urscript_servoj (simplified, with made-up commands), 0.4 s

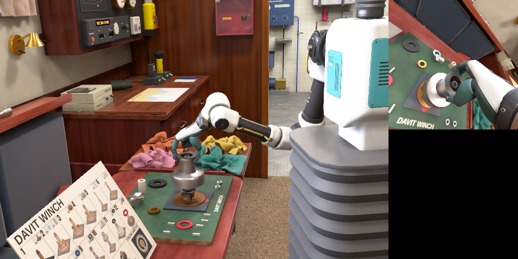R joints -1 20 118 -1 -82 27, 428 -359 178, 3 -9 -100, 92 -38 6, 45, tips 16 16 124, 25 76 125, 6 76 125, -10 42 56, -22 42 51. Torso joints 405. Base. Camera 478 971 677, -6 -96 -28, -100 7 -4
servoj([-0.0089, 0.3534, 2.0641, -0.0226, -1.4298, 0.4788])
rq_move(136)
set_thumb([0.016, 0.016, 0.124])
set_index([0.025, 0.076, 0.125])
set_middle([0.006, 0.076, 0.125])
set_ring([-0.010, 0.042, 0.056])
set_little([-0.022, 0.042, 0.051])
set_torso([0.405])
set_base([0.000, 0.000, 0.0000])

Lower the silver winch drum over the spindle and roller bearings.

servoj([-0.0331, 0.3302, 2.0142, -0.0473, -1.3568, 0.4782])
rq_move(176)
set_thumb([0.019, 0.056, 0.111])
set_index([0.022, 0.053, 0.120])
set_middle([0.006, 0.051, 0.115])
set_ring([-0.010, 0.043, 0.056])
set_little([-0.021, 0.042, 0.050])
set_base([0.000, 0.000, -0.0002])
